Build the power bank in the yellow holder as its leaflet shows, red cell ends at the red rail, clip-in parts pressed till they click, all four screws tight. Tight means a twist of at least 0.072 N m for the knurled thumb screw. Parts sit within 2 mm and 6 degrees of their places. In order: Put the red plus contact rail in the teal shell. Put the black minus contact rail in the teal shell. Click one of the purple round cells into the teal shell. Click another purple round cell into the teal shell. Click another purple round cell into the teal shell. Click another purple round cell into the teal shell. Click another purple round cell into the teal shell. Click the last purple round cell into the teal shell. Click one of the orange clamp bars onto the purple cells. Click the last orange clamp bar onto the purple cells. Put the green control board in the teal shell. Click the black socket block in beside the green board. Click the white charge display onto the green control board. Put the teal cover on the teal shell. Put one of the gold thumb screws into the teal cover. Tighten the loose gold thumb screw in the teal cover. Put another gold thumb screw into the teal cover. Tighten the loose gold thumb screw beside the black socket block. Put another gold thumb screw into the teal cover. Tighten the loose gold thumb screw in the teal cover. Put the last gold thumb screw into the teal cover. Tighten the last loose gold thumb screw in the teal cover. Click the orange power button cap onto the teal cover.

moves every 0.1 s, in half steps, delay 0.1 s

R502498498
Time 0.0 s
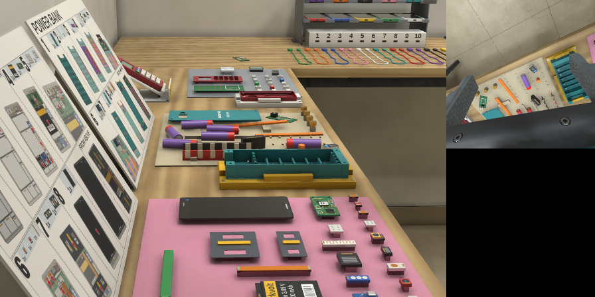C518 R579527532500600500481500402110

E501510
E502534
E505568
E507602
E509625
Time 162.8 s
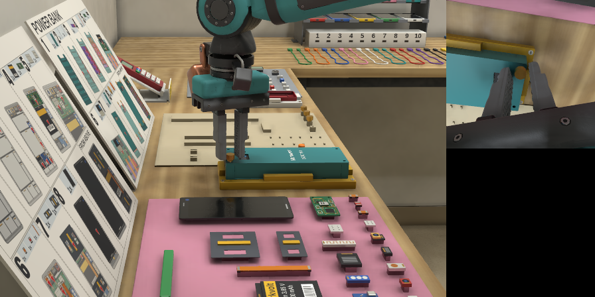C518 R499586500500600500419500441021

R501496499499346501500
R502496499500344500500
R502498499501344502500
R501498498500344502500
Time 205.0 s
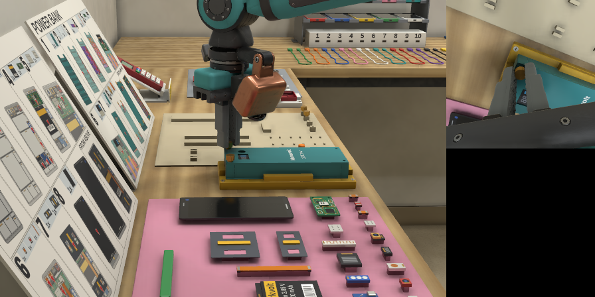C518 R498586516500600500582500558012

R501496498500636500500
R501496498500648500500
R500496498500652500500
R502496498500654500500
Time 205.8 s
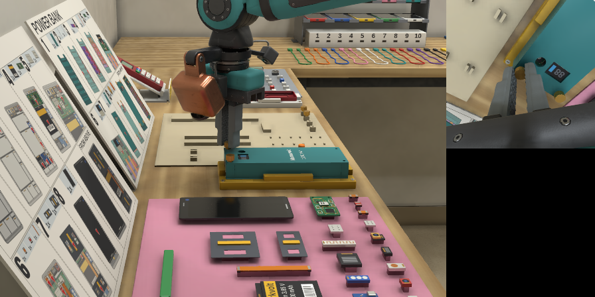C518 R498586516500600500564500423012

R501496498500656500500
R501496498500656500500
R500496498500654500500
R502496498500654500500
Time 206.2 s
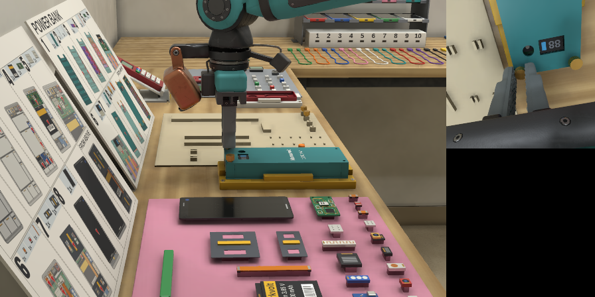C518 R498586516500600500477500403012

R501496498500654502500
R501496497501656502500
R502496499500656500500
R501496499500656500500
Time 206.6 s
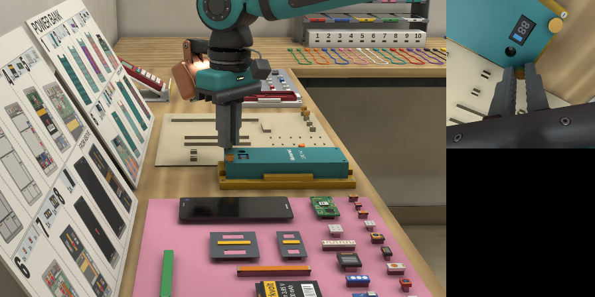C518 R498586516500600500419500441012

R501496498500654500500
R501496498500654500500
R502496498500654500500
R502496498500654500500
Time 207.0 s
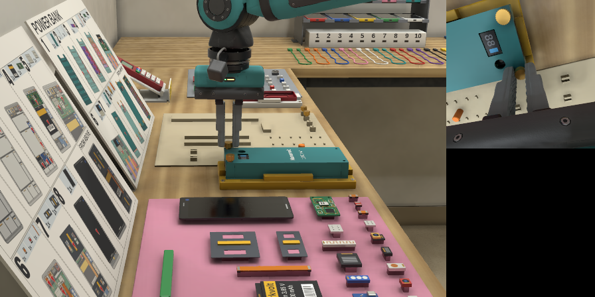C518 R498586516500600500402500519012

R501496498500656500500
R501496497500656500500
R502496499500656500500
R501496498500648500500
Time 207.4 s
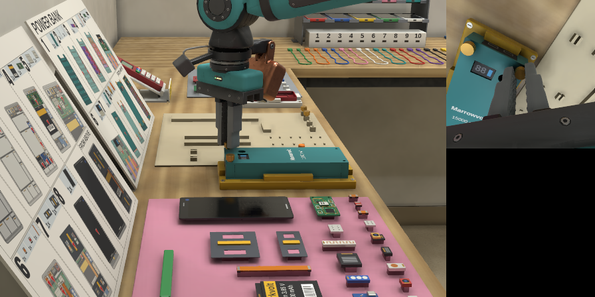C518 R498586516500600500447500585012

R501496498500608500500
R502496499500564500500
hold
R502496498
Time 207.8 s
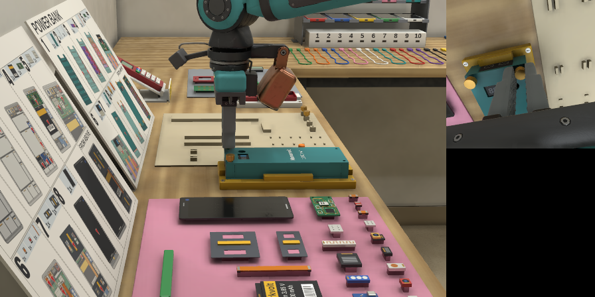C518 R498586516500600500500500600012

hold
hold
R502496498500500500510
R502496498500500500509
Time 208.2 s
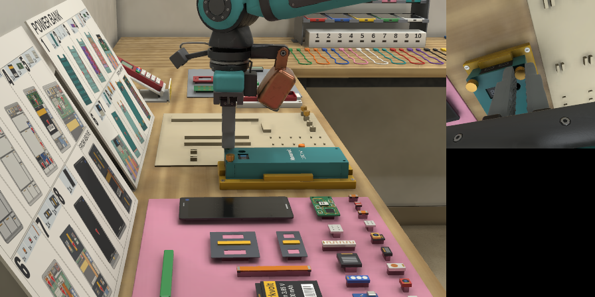C518 R498586516500600500502500600021

hold
hold
R500498498500494500500
R500498498500456500500
R502498498500410500500
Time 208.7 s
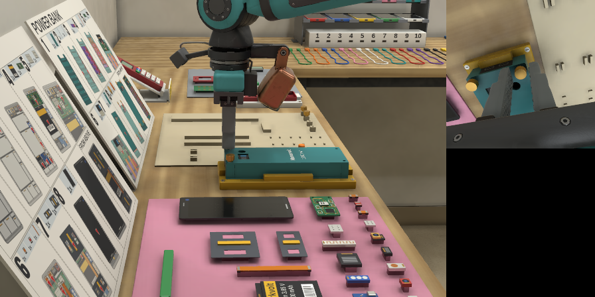C518 R498586516500600500498500600021

R502496498500374500500
R503496496500354500500
R501496496500348500500
R501498498500346500500
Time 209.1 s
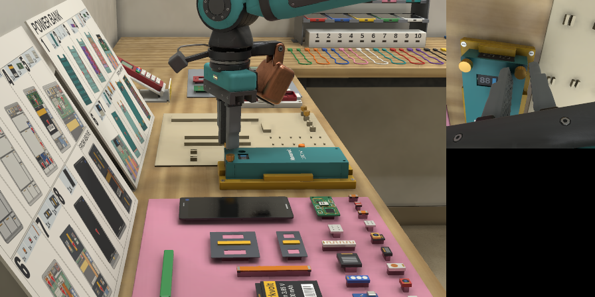C518 R498586516500600500434500575021

R501498498502346501500
R502498499501346502500
R501496497501346502500
R501496498500344500500
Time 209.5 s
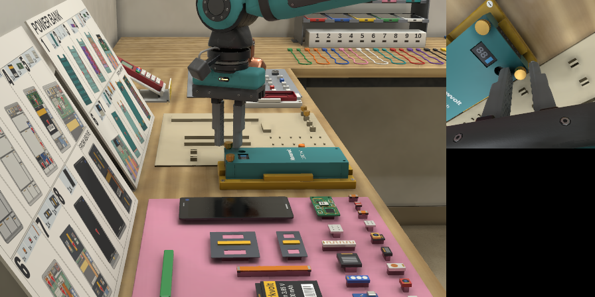C518 R498586516500600500401500514021

R502498498500344500500
R502498498500344500500
R501498498499346502500
R501498498499346502500
